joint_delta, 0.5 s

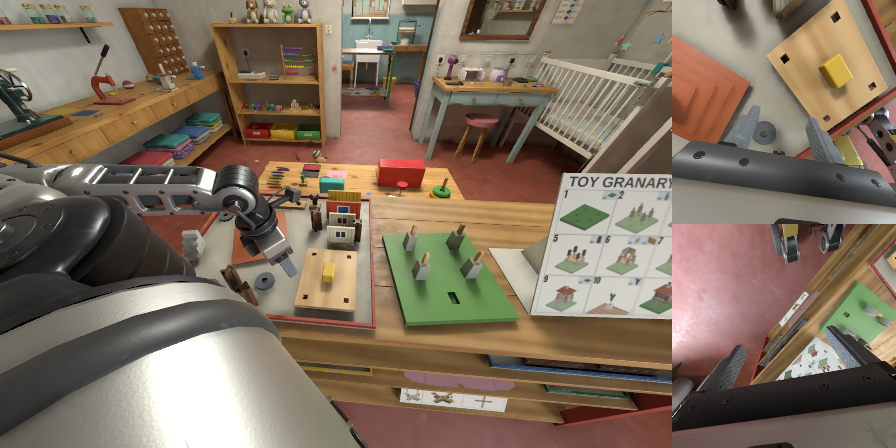R joints 152 47 -119 108 -47 98 -127, 343 -212 385, 0 0 -100, 0 100 0, 110. L joints 98 112 -117 143 -112 70 22, 248 355 79, 20 -5 -98, -21 -98 0, 64. Torso joints 382. Base. Head 43 43. Camera 100 57 480, 53 50 -68, 69 -73 0

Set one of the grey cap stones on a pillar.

R501499500499500501500500 L464644472502451440427500 B500500500
